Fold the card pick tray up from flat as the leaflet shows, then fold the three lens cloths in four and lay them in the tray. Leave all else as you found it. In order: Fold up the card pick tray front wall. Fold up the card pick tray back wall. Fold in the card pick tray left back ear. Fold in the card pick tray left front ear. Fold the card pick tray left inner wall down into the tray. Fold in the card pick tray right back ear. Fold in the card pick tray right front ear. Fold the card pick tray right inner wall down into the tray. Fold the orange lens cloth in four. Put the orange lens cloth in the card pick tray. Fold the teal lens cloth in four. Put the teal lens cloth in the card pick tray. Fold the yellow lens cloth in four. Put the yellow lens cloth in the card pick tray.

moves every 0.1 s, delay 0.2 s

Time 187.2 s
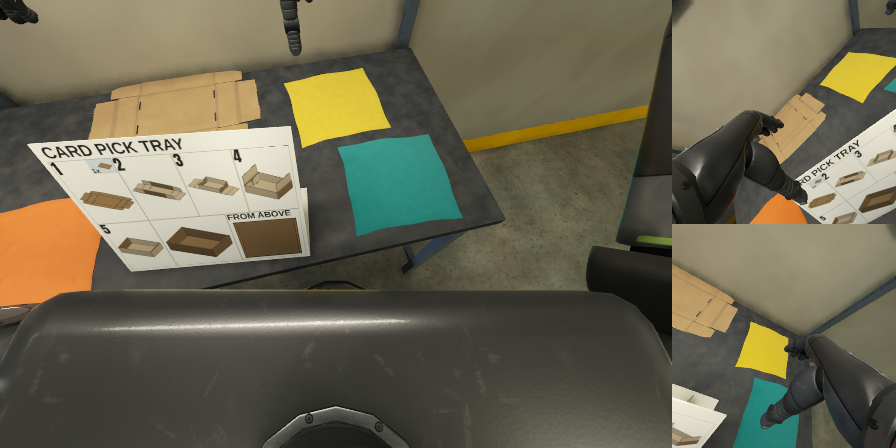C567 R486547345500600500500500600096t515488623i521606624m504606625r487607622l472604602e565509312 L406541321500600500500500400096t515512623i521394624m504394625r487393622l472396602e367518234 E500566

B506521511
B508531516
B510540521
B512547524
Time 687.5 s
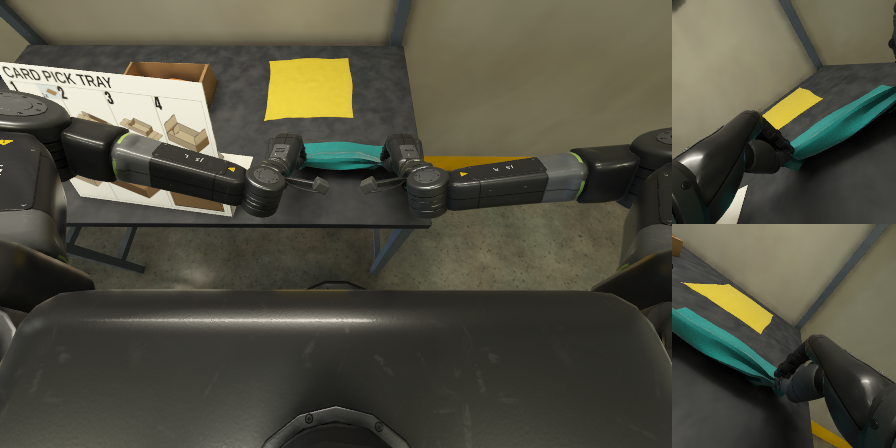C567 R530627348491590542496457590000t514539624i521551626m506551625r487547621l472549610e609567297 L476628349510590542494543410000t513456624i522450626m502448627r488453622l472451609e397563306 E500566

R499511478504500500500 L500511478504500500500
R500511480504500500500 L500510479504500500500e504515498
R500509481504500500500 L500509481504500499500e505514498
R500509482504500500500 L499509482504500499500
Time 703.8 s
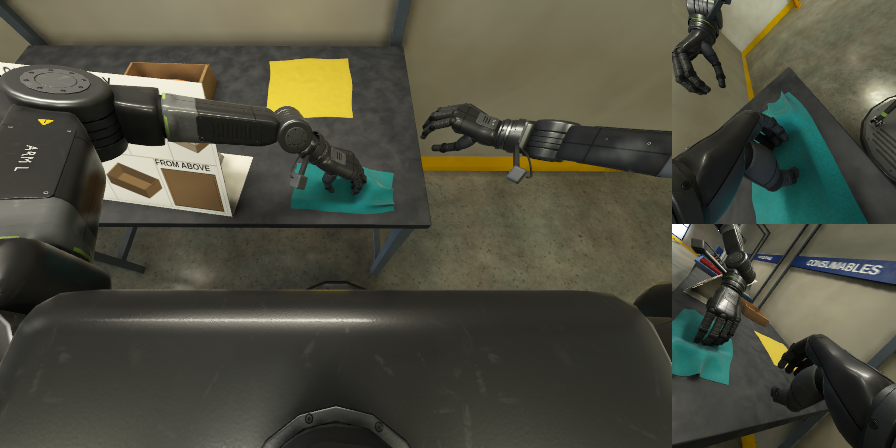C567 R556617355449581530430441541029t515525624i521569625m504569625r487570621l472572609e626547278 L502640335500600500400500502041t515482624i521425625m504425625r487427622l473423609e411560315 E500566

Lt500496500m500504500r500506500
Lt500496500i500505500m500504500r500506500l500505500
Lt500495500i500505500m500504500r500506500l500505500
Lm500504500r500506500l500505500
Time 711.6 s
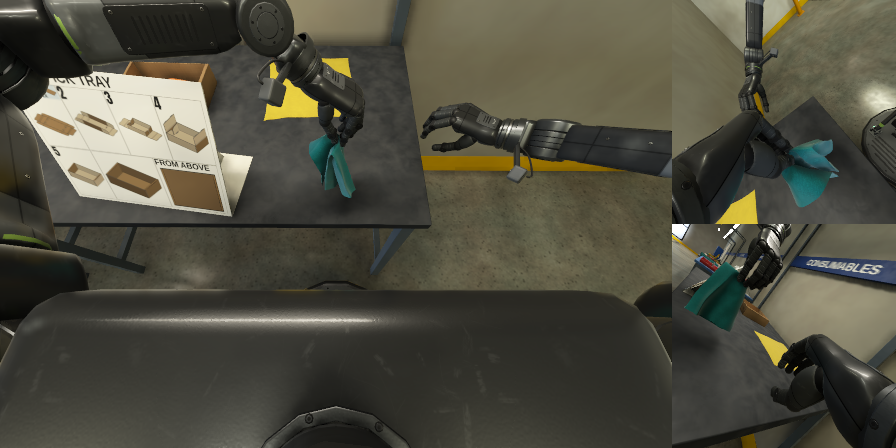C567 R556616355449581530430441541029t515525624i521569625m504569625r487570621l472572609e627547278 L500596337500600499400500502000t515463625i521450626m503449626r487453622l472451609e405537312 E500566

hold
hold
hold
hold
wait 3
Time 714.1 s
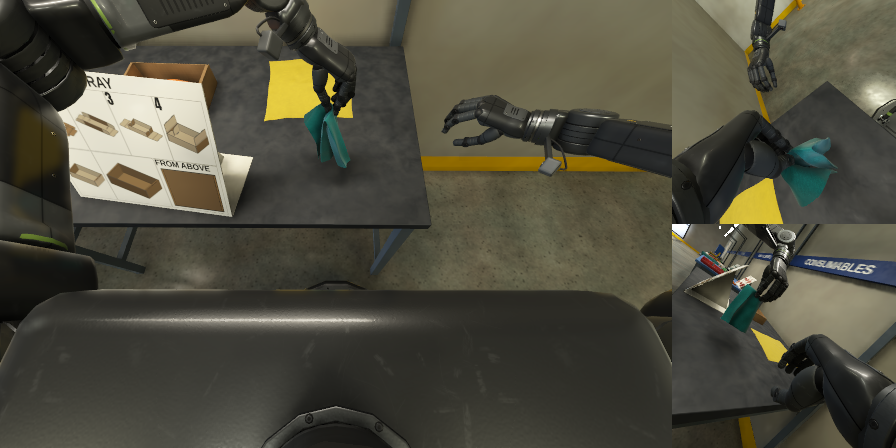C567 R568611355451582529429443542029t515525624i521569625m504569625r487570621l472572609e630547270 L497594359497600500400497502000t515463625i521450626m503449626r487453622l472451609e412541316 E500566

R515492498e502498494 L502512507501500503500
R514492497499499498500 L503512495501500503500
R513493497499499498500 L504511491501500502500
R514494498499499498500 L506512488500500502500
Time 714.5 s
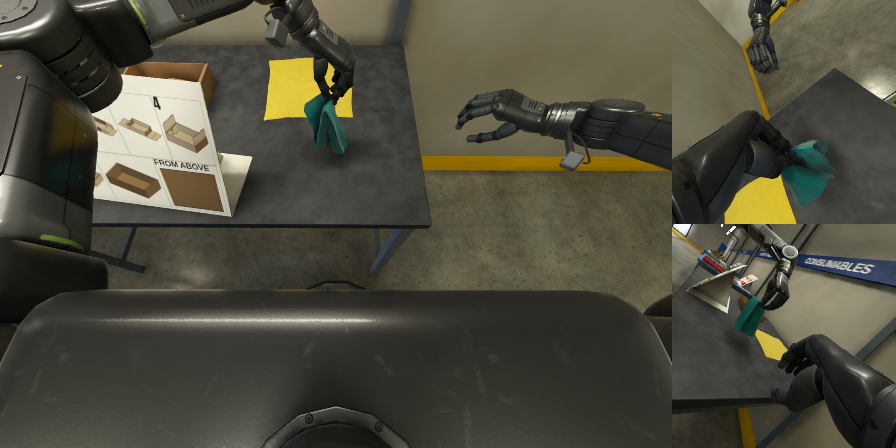C567 R574608355452583528428445542029t515525624i521569625m504569625r487570621l472572609e631547267 L496598368494600500400494502000t515463625i521450626m503449626r487453622l472451609e420543318 E500566

R514494498499499498500 L508512485500500503500
R515493498499499498500 L510512484
R515493498499499498500e501502496 L511512482500500502500
R514493498499499498500 L512512483500500502500
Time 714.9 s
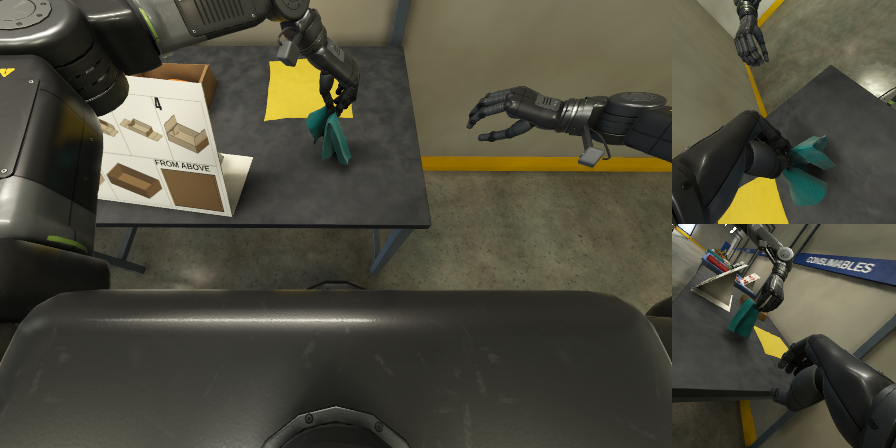C567 R580607354454585526426447541029t515525624i521569625m504569625r487570621l472572609e631546266 L499604365490600500400490502000t515463625i521450626m503449626r487453622l472451609e420544319 E500566

R513494498499499498500 L512512483500500503500e509497502
R508495498 L513512484501500503500
L514512484
L515513485500500503500
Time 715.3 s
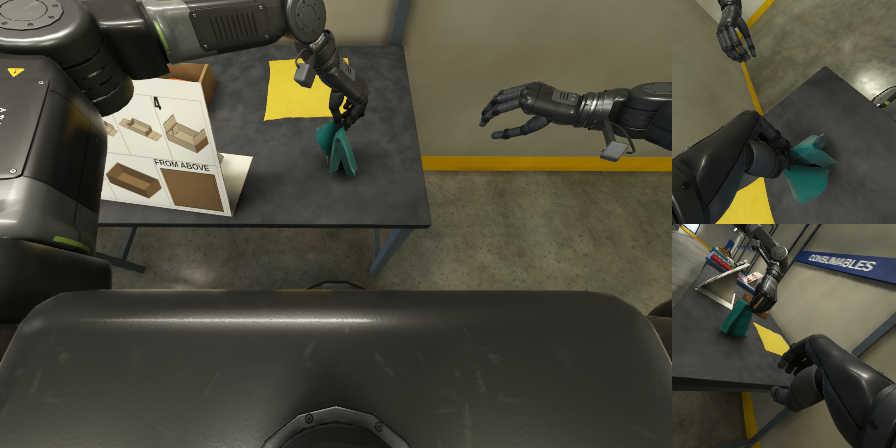C567 R586605354456586524424449541029t515525624i521569625m504569625r487570621l472572609e632546264 L503608359487599500401487502000t515463625i521450626m503449626r487453622l472451609e422544319 E500566

L517514486500500503500
L517514487500500504500
L517513488500500503500
L511508492
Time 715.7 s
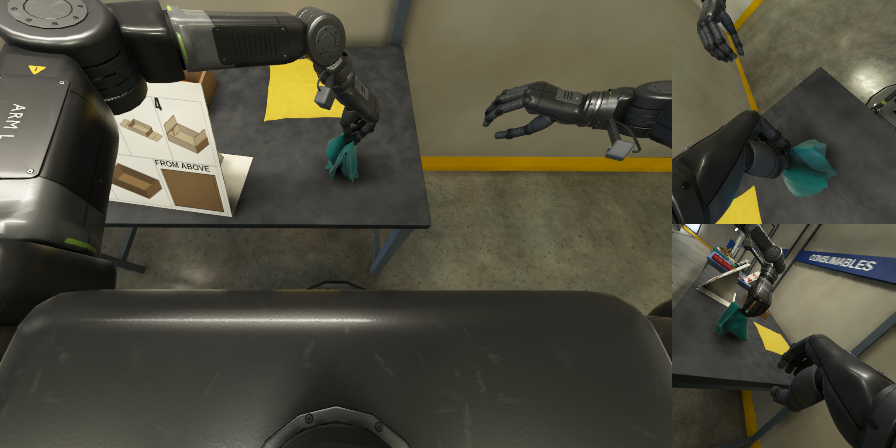C567 R587605354456586524424450541029t515525624i521569625m504569625r487570621l472572609e632546264 L509614354483599501402483502000t515463625i521450626m503449626r487453622l472451609e427545321 E500566

hold
hold
hold
hold
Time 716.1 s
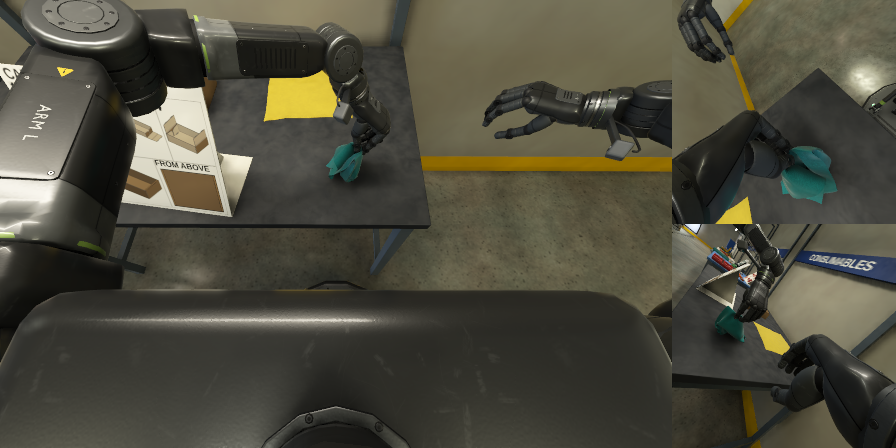C567 R587605354456586524424450541029t515525624i521569625m504569625r487570621l472572609e631546264 L514618351480598501402480502000t515463625i521450626m503449626r487453622l472451609e432546321 E500566

L499499499500500501500
L501500498
L507504495500500502500
L514510492500500503500e521500502
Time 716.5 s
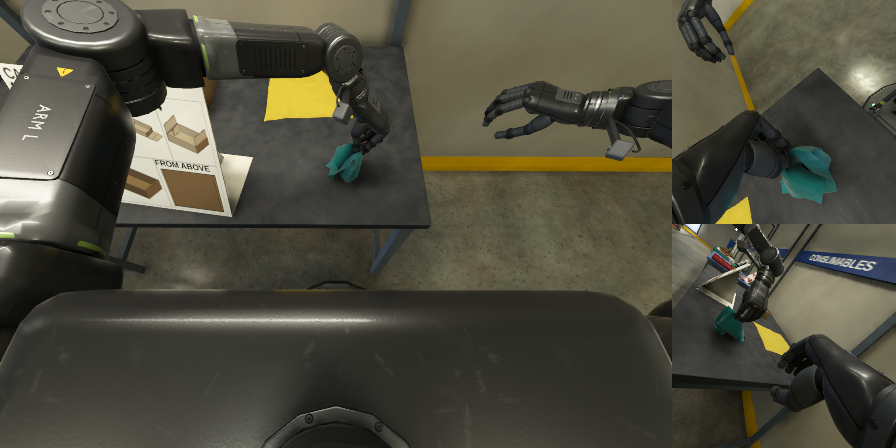C567 R587605354456586524424450541029t515525624i521569625m504569625r487570621l472572609e632546264 L514618351480598501402480502000t515463625i521450626m503449626r487453622l472451609e432546321 E500566

L518513490500500505500
L520514490501500505500
L519513491501500504500
L519514491500500503500
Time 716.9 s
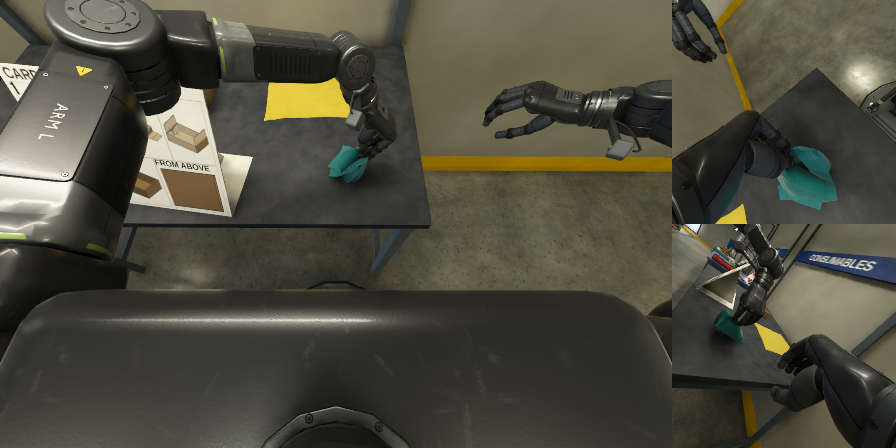C567 R587604354456587524424450541029t515525624i521569625m504569625r487570621l472572609e632546264 L518621348476597500403476502000t515463625i521450626m503449626r487453622l472451609e438546322 E500566

L518513493500500503500
L518513493500500504500e525517497
L518512493e524521497
L518512493500500503500e521523495
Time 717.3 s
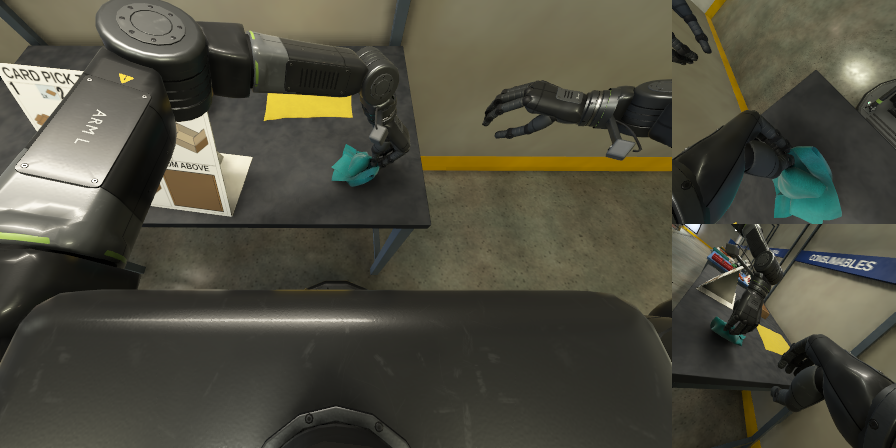C567 R587604354456586524424450541029t515525624i521569625m504569625r487570621l472572609e632546264 L526627345471596500404471502000t515463625i521450626m503449626r487453622l472451609e448548322 E500566

L517512494501500503500e521522494
L517511494e523521494
L515510495501500502500e521517493
L513508496501500502500e520514493
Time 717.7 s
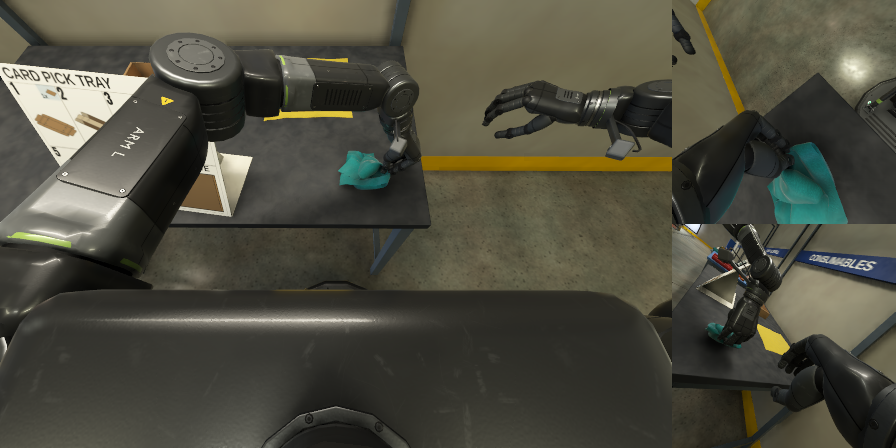C567 R587604354456587524424450541029t515525624i521569625m504569625r487570621l472572609e631546264 L533632343466594500406466502000t515463625i521449626m503449626r487453622l472451609e456557320 E500566

L513508496500500503500e521513491
L512507497e521511492
L508504497500500501500e514508494
Le507502498
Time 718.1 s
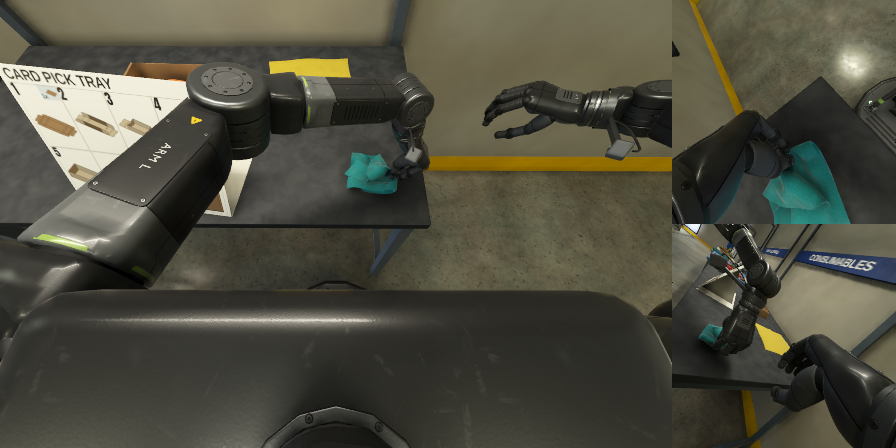C567 R587604354456586524424450541029t515525624i521569625m504569625r487570621l472572609e631546264 L538636342463593501407463502000t515463625i521449626m503449626r487453622l472451609e463563317 E500566

L499499499501500500500
hold
hold
hold
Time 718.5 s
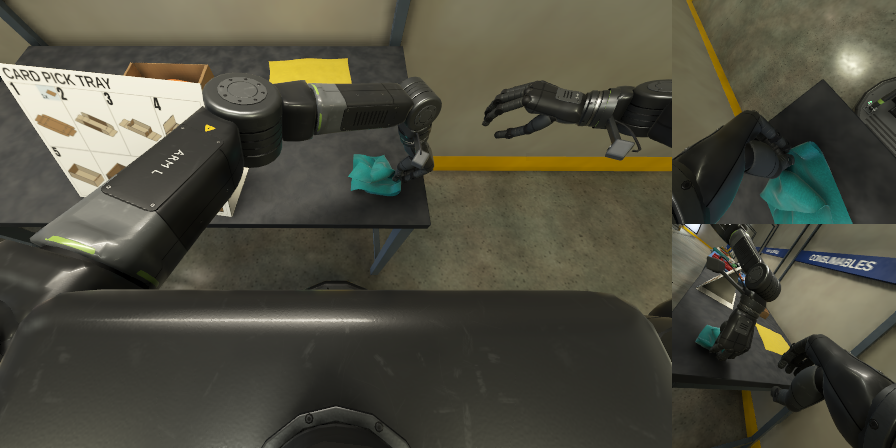C567 R587604354456586524424450541029t515525624i521569625m504569625r487570621l472572609e631546264 L540637342462593501407462502000t515463625i521449626m503449626r487453622l472451609e466564316 E500566

hold
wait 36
L491485501500499496500e483499505
L483471504500497492500
L477461507500496489500
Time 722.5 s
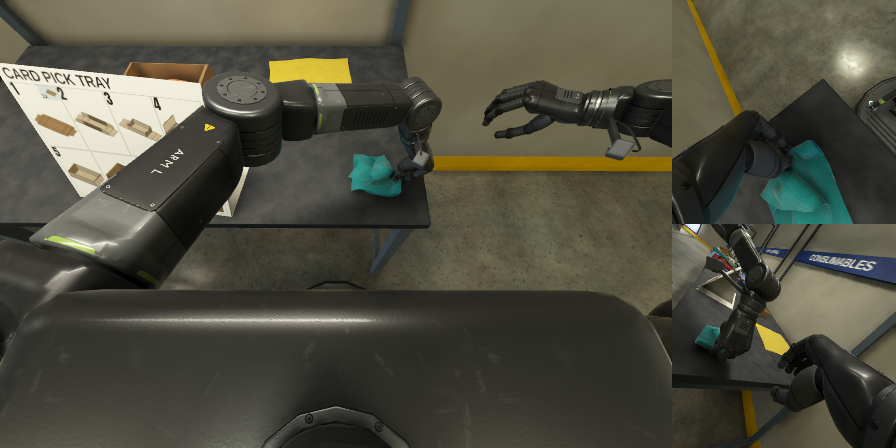C567 R587604354456586524424450541029t515525624i521569625m504569625r487570621l472572609e631546264 L540637342462593501407462502000t515463625i521449626m503449626r487453622l472451609e466564316 E500566

L477461507500495489500
L479460508501491490500
L481460508501486491500
L482460509502483491500e465480503
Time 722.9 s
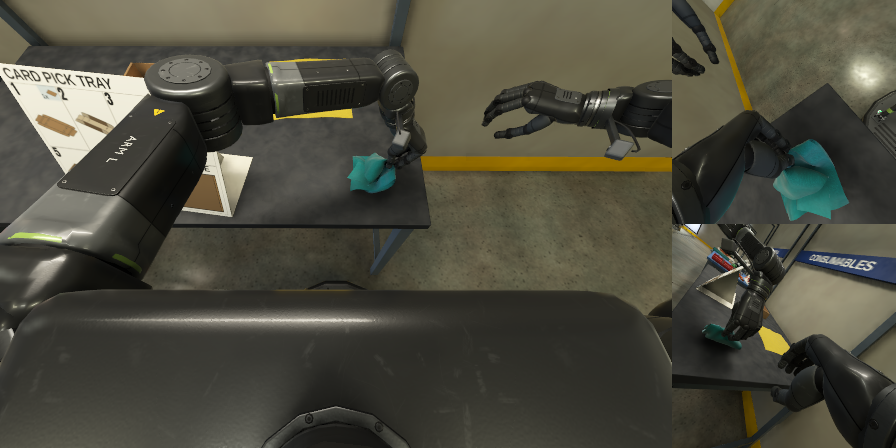C567 R587605354456587524424450541029t515525624i521569625m504569625r487570621l472572609e632546264 L533624344475597500403475496000t515463625i521449626m503449626r487453622l472451609e451561320 E500566

L482460509502482491500e466479501
L481460509502482491500e467480499
L481460509502482491500e471482498
L481460508502482491500
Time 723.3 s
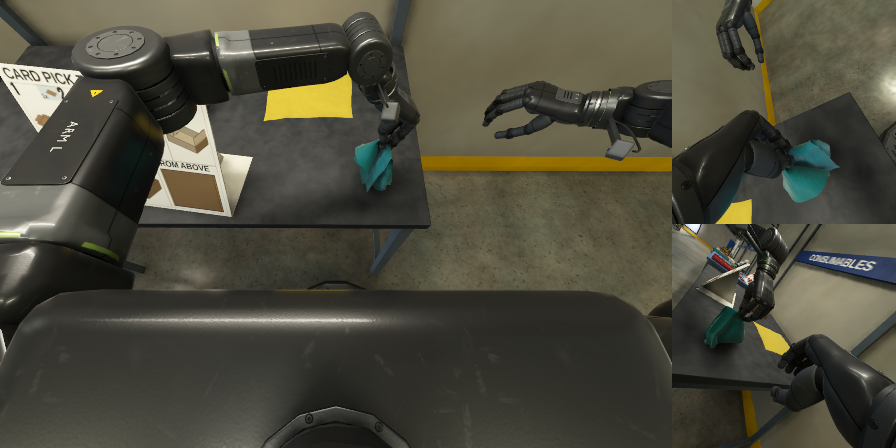C567 R587605354456586524424450541029t515525624i521569625m504569625r487570621l472572609e631546264 L527609348487599498404487474000t515463625i521449626m503449626r487453622l472451609e436554321 E500566

L483462508503482492500
L486469507503481494500
L490479507503481496500
L492485506502481498500
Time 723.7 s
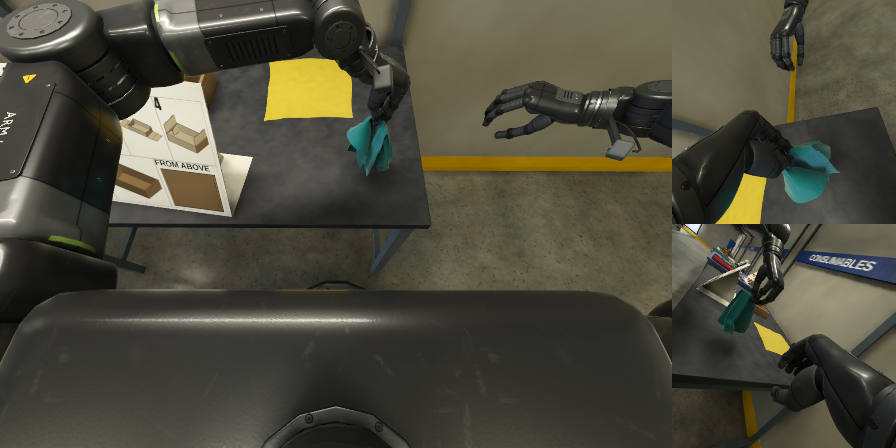C567 R587604354456586524424450541029t515525624i521569625m504569625r487570621l472572609e632546264 L521594352499600500413499452000t515463625i521449626m503449626r487453622l472451609e425547320 E500566

L492487506502481499500
L493485506503481499500
L493486506503482499500e503487500
L493486505503482499500e505486500
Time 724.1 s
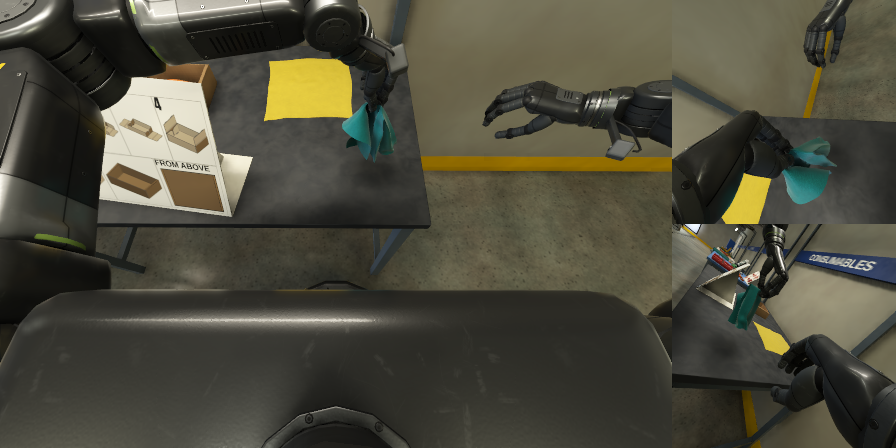C567 R587604354456586524424450541029t515525624i521569625m504569625r487570621l472572609e632546264 L518588355502600503428503431000t515463625i521449626m503449626r487453622l472451609e422543319 E500566

L492486505503481499500
L493486505503481498500
L492487506503481498500
L492486506503481499500
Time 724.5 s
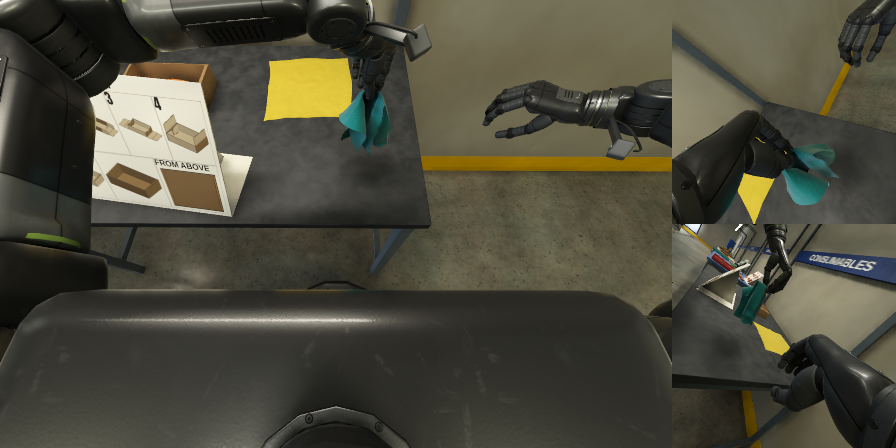C567 R587604354456586524424450541029t515525624i521569625m504569625r487570621l472572609e632546264 L516583357502600508447508416000t515463625i521450626m503449626r487453622l472451609e422538319 E500566

L493485506503481499500
L493485505503481499500
L493486505503481499500
L493486506503482499500e512488500
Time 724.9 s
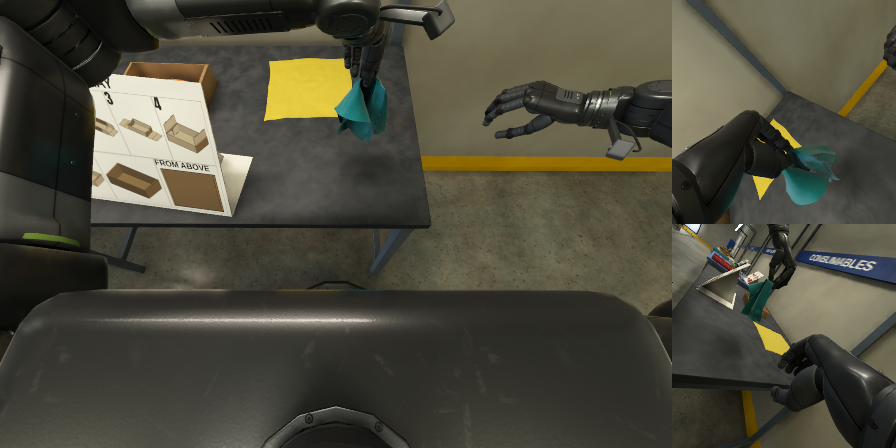C567 R587604354456586524424450541029t515525624i521569625m504569625r487570621l472572609e632546264 L513578360501599512470512405000t515462625i521450626m503449626r487453622l472451609e425535319 E500566

L493486506503482499500e514488500
L492486506502481499500e515489500
L493487505502482499500e514491500
L495491503502488499500
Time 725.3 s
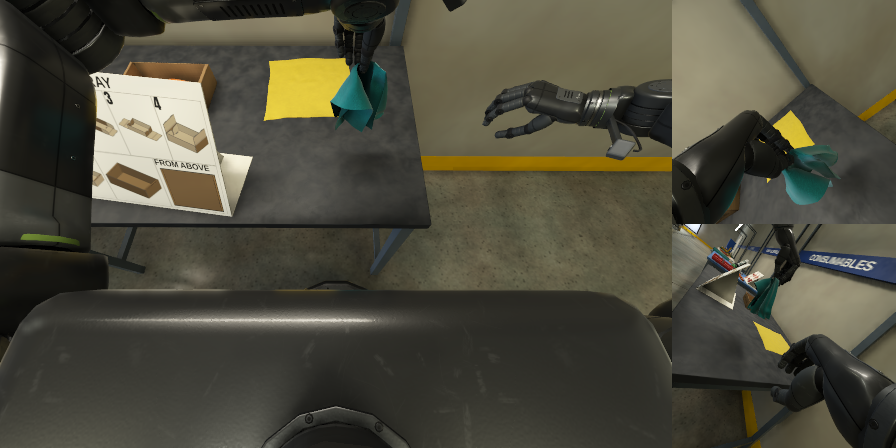C567 R587604354456586524424450541029t515525624i521569625m504569625r487570621l472572609e632546264 L511573363500599516494516401000t515462625i521450626m503449626r487453622l472451609e429531319 E500566

hold
hold
hold
hold
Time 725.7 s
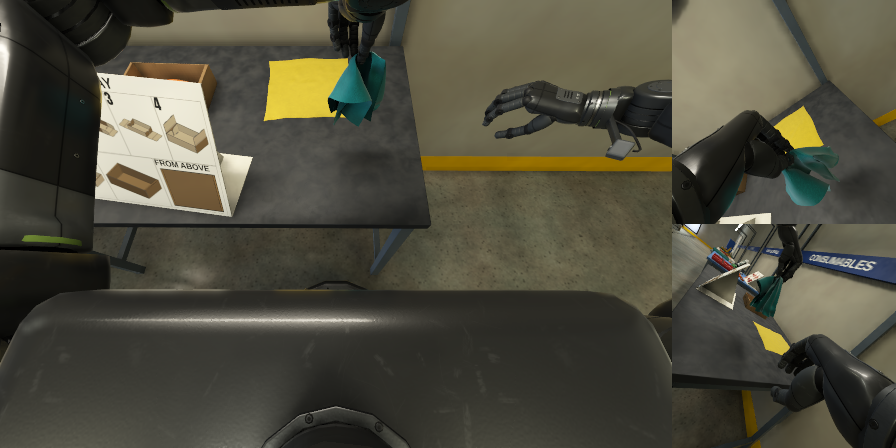C567 R587604354456586524424450541029t515525624i521569625m504569625r487570621l472572609e631546264 L509570364499598518508518402000t515462625i521449626m503449626r487453622l472451609e432529319 E500566

hold
L499499498
hold
hold
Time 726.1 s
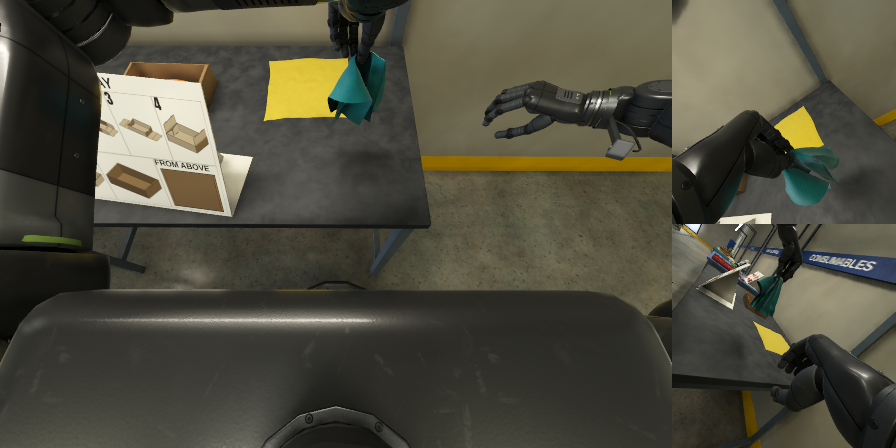C567 R587604354456586524424450541029t515525624i521569625m504569625r487570621l472572609e632546264 L509570364498598518508518402000t515462625i521449626m503449626r487453622l472451609e433529319 E500566

hold
hold
hold
hold
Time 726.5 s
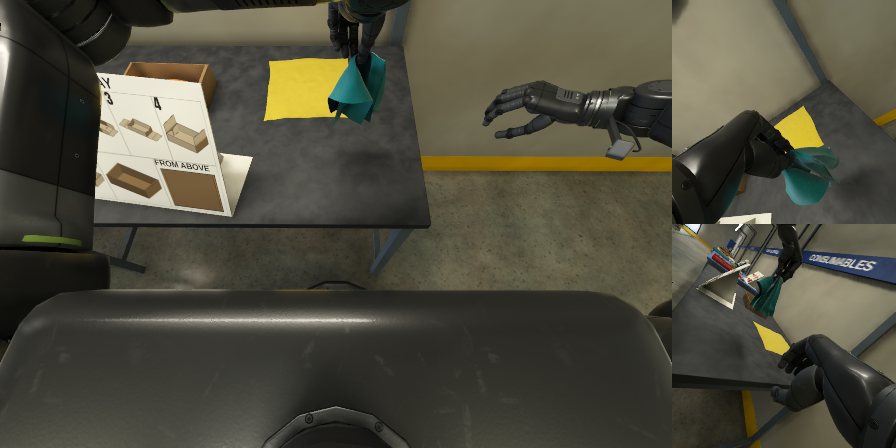C567 R587604354456586524424450541029t515525624i521569625m504569625r487570621l472572609e632546264 L509570364498598518508518402000t515462625i521449626m503449626r487453622l472451609e432529319 E500566

hold
hold
hold
hold
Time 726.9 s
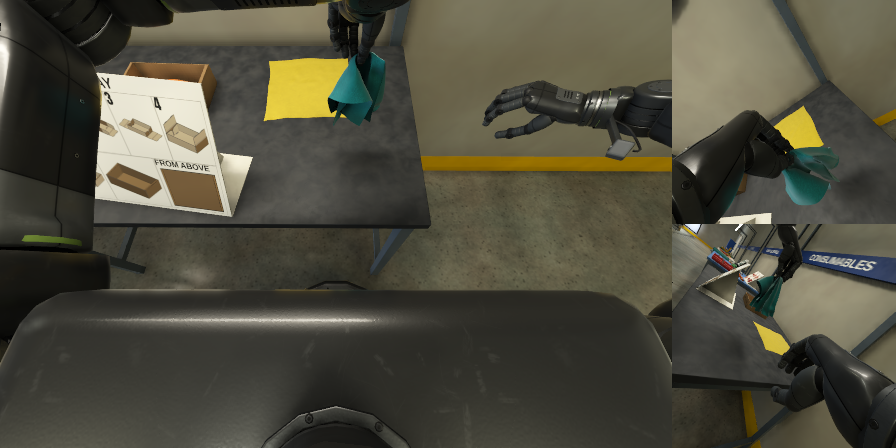C567 R587604354456586524424450541029t515525624i521569625m504569625r487570621l472572609e632546264 L509570364498598518508518402000t515462625i521449626m503449626r487453622l472451609e432529319 E500566

hold
hold
hold
hold
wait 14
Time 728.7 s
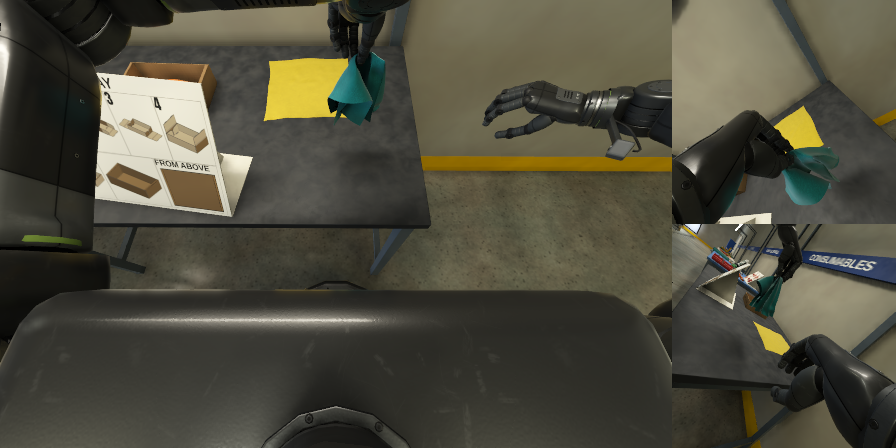C567 R587604354456586524424450541029t515525624i521569625m504569625r487570621l472572609e632546264 L509570364498598518508518402000t515462625i521449626m503449626r487453622l472451609e432529319 E500566

hold
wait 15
R494499498496502505500t500503500i500499500m500498500r500498500l500498500
R490500498492504511500t500504499m500499500r500497500l500497500
R487501497489505514500t501515497i500494499m500496499
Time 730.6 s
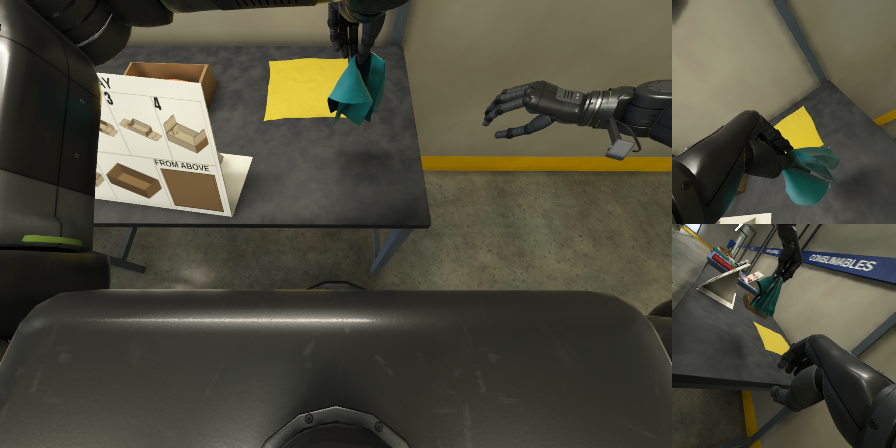C567 R587604354456586524424450541029t515525624i521569625m504569625r487570621l472572609e632546264 L509570364498598518508518402000t515462625i521449626m503449626r487453622l472451609e432529319 E500566

R486501497489505515500t500502500i499500500m500499500
R486502496489505515500t501509498i500495499m500497499
R486502496489506515500t499493502i500501501m500500501
R487502497489506515500
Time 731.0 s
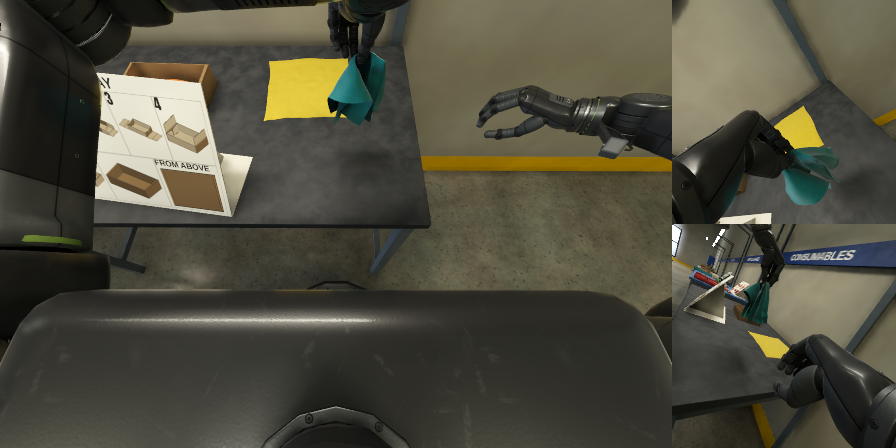C567 R582605353441580515437443553018t515533623i521566625m504566625r487567621l472569609e631547266 L509570364498598518508518402000t515462625i521449626m503449626r487453622l472451609e432529319 E500566

R486501497489505515500
R486502496488505515500t500497500
R485502496489505514500
R486502496489506514500
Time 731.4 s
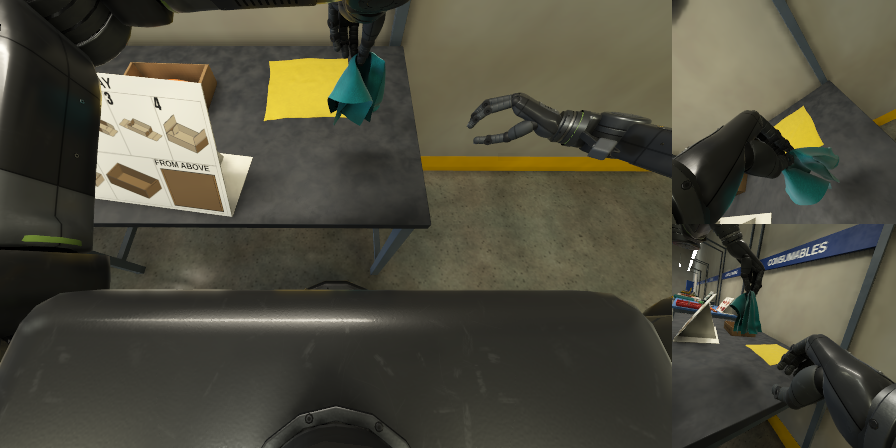C567 R576606352427568509453441566023t514528625i521566626m504566626r487567621l472569609e631550267 L509570364498598518508518402000t515462625i521449626m503449626r487453622l472451609e432529319 E500566

R486502496489506515500
R486502496488505515500
R486503496489505515500
R486502496489505514500
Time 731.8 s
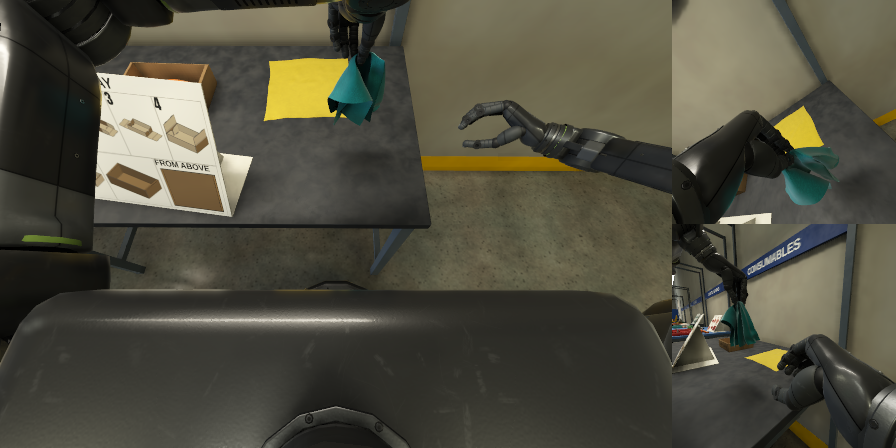C567 R571606350416554505470445578024t515527624i521566626m504566626r487567621l472569609e630552268 L509570364498598518508518402000t515462625i521449626m503449626r487453622l472451609e433529319 E500566

R485503496489506514500
R485502496489506515500
R485503495489506515500
R485503495489505515500
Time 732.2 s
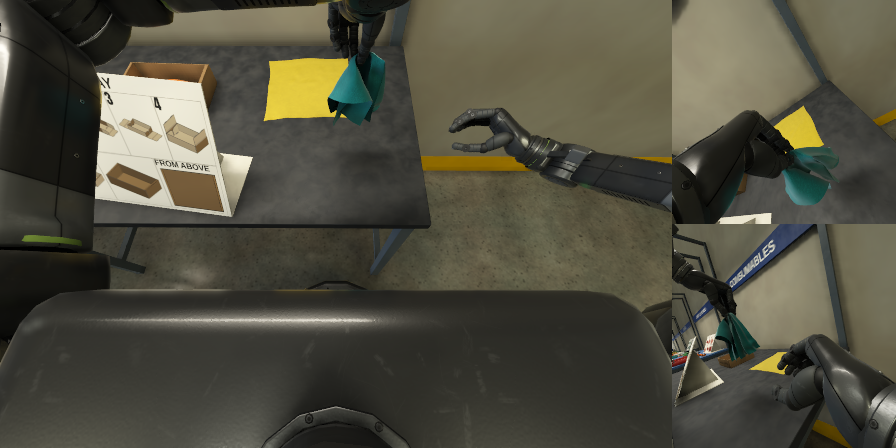C567 R565607349407537505485453587024t515527624i521566626m504566626r487567621l472569609e630555269 L509570364498598518508518402000t515462625i521449626m503449626r487453622l472451609e433529319 E500566

R485503495489505514500e497507505
R485502495489505514500
R485502495489505515500
R485503495489506515500
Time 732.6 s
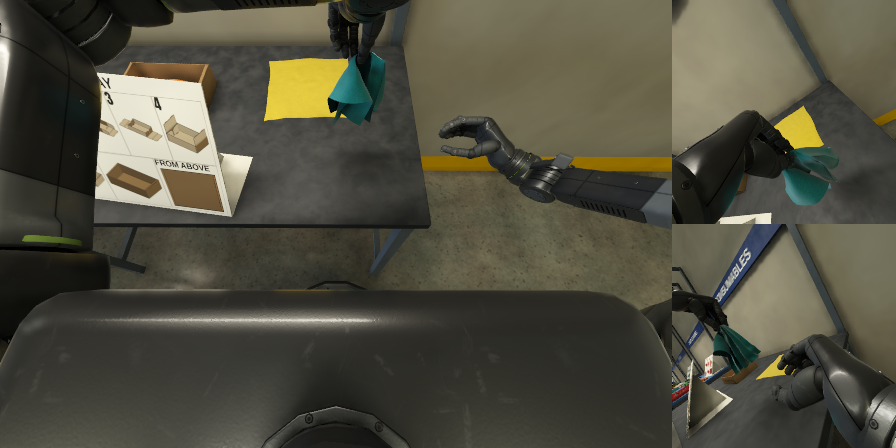C567 R560608348402519507500466594024t515527624i521566626m504566626r487567621l472569609e629559270 L509571364498598518508518402000t515462625i521449626m503449626r487453622l472451609e433529319 E500566

R485503495489506515500
R484503495488506514500
R482502495489505514500
R476499497493506513500
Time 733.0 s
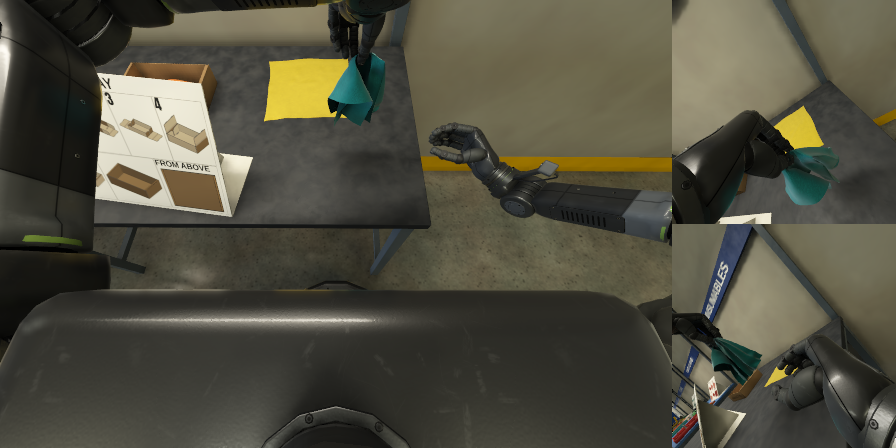C567 R554609346401501513513481597024t515527624i521566626m504566626r487567621l472569609e628562271 L509571364498598518508518402000t515462625i521449626m503449626r487453622l472451609e433529319 E500566

R469497498497507511500
R465495499499507509500e489517514
R463495499499507509500e487518516
R463494499500507509500e485520516
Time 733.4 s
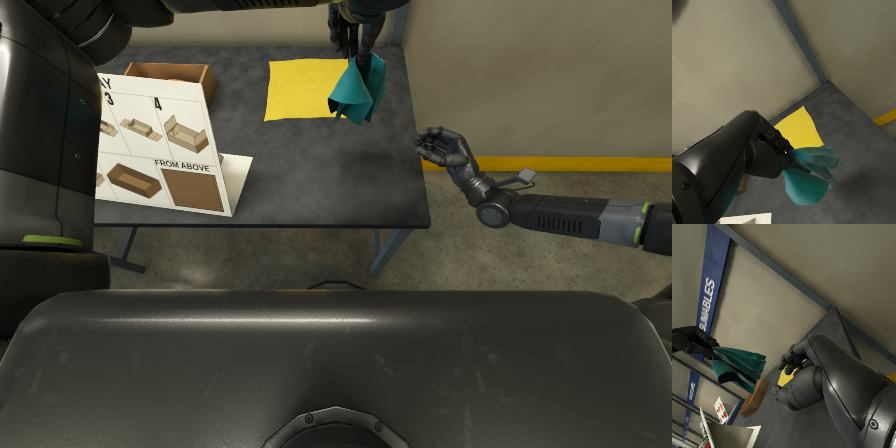C567 R545608346403486522523493597024t515527624i521566626m504566626r487567621l472569609e626567273 L509571364498598518508518402000t515462625i521449626m503449626r487453622l472451609e433529319 E500566

R463495499500508509500e483523515
R464495498499508509500e480524516
R465495498499507508500
R476496499499504505500
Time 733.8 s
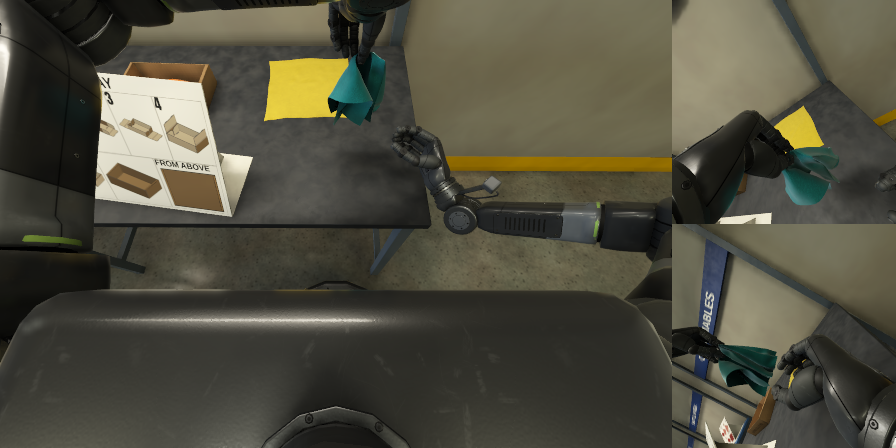C567 R531606346408475531533497594024t515527624i521566626m504566626r487567621l472569609e620575279 L509570364498598518508518402000t515462625i521449626m503449626r487453622l472451609e433529319 E500566

R489498499500502502500
hold
R500499499
hold
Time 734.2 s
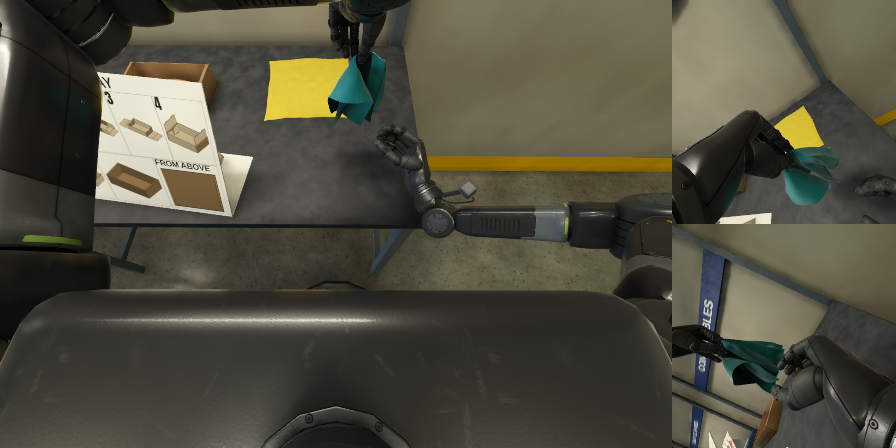C567 R524605346412470536538500592024t515527624i521566626m504566626r487567621l472569609e615581283 L510570364498598518508518402000t515462625i521449626m503449626r487453622l472451609e433529319 E500566

hold
R488497503
R479495506
R475495508500499501500
R479496508
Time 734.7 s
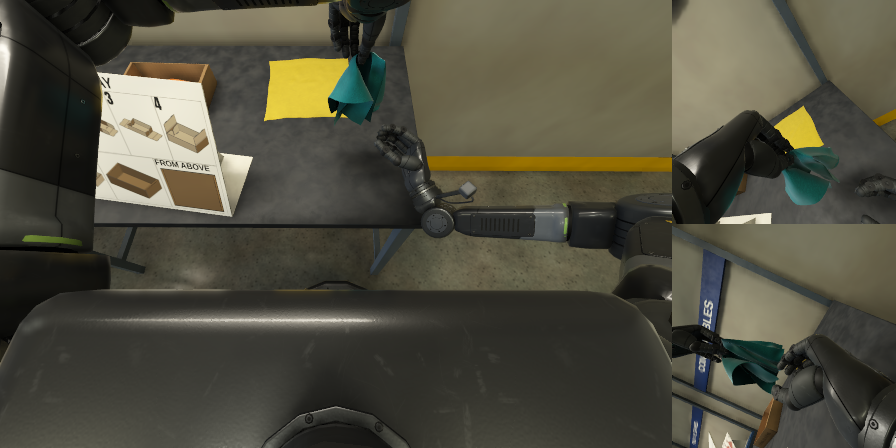C567 R523605347412470536538500592024t515527624i521566626m504566626r487567621l472569609e614582283 L509570364498598518508518402000t515462625i521449626m503449626r487453622l472451609e433529319 E500566

R486496509500500500500
R492497510
R495498510
R495499509
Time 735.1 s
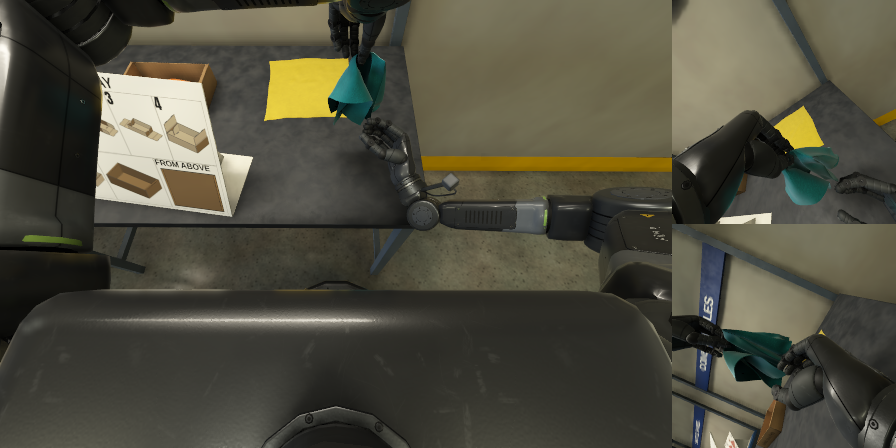C567 R515604350412469536537500593024t515527624i521566626m504566626r487567621l472569609e609584287 L510570364498598518508518402000t515462625i521449626m503449626r487453622l472451609e433529319 E500566

R492498507
R490498505e492500508
R488497503
R489497502
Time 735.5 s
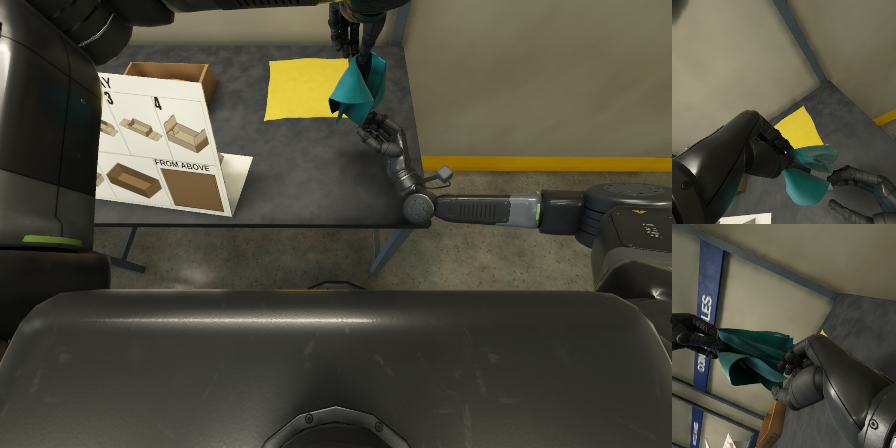C567 R513603354412469536538500593024t515527624i521566626m504566626r487567621l472569609e607585289 L510570364498598518508518402000t515462625i521449626m503449626r487453622l472451609e433529319 E500566

R492498500
hold
hold
hold
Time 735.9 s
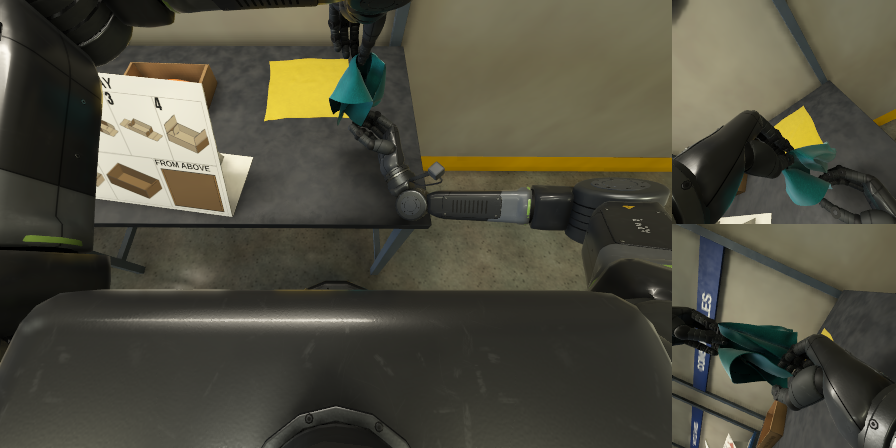C567 R510603355412469536538500593024t515527624i521566626m504566626r487567621l472569609e605585292 L510571364498598518508518402000t515462625i521449626m503449626r487453622l472451609e433529319 E500566

hold
hold
hold
hold
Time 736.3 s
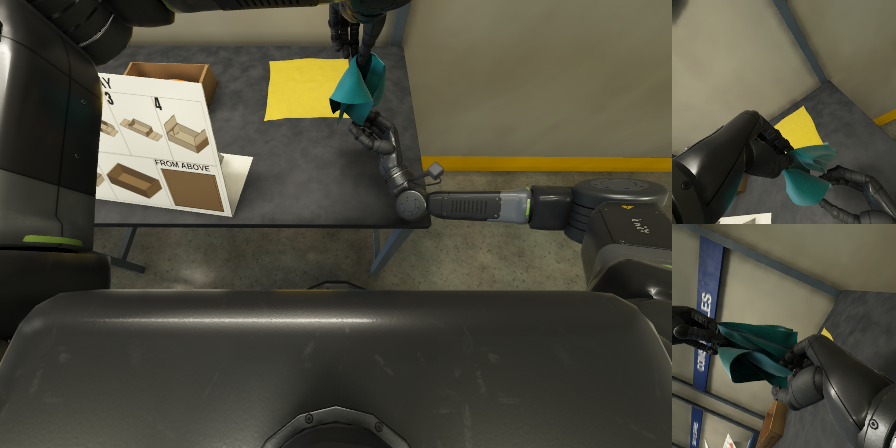C567 R510603355412469536538500593024t515527624i521566626m504566626r487567621l472569609e604585292 L510571364498598518508518402000t515462625i521449626m503449626r487453622l472451609e433529319 E500566

hold
hold
hold
hold
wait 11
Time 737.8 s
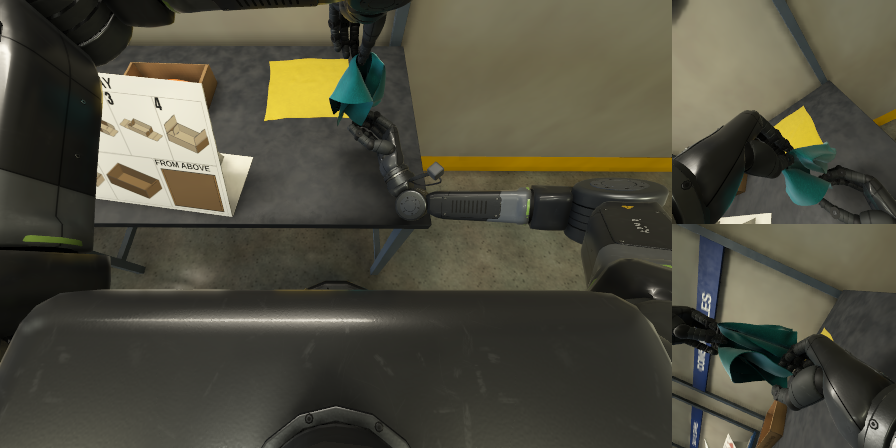C567 R510603355412469536538500593024t515527624i521566626m504566626r487567621l472569609e604585292 L510571364498598518508518402000t515462625i521449626m503449626r487453622l472451609e433529319 E500566

hold
hold
hold
hold
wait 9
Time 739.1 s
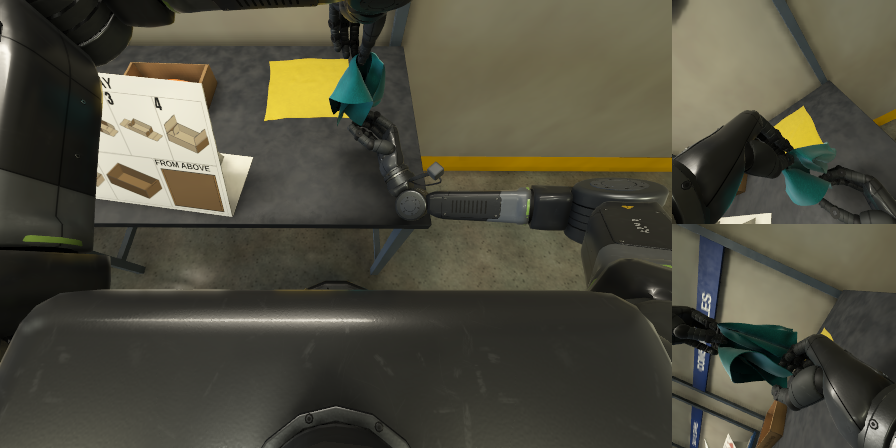C567 R510603355412469536538500593024t515527624i521566626m504566626r487567621l472569609e604585292 L510571364498598518508518402000t515462625i521449626m503449626r487453622l472451609e433529319 E500566

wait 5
Ri500499500m500498499l500499500
R501497500t500505500i500494500m500494500r500495500l500494500
R502495502m500494500
R502495502i500494500m500495500r500495500l500494500
Rt500504500i500494500m500494500r500495500l500494500
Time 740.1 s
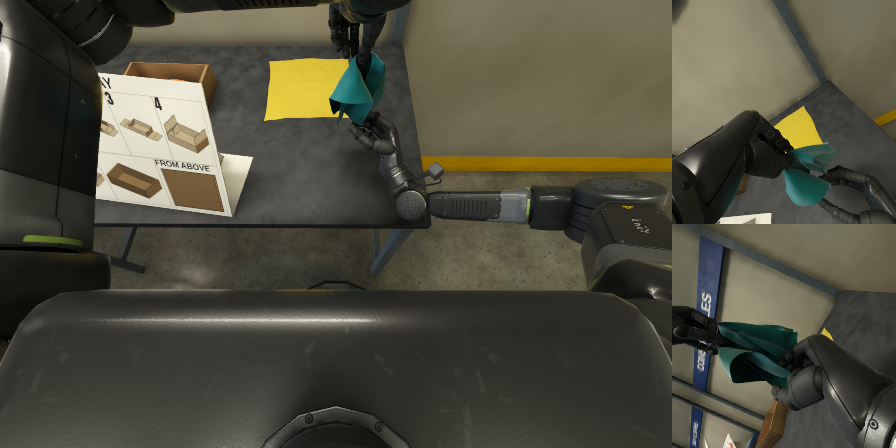C567 R510603355412469536538500593021t515528624i521565626m504564625r487566621l472567610e605585292 L510571364498598518508518402000t515462625i521449626m503449626r487453622l472451609e433529319 E500566

Rt500504500i500494500m500494500r500495500l500494500
Rt500504500i500494500m500494500r500495500l500494500
Rt500504500i500493499m500494499r500495500l500494500
Rt500504500i500493499m500494499r500495500l500494500
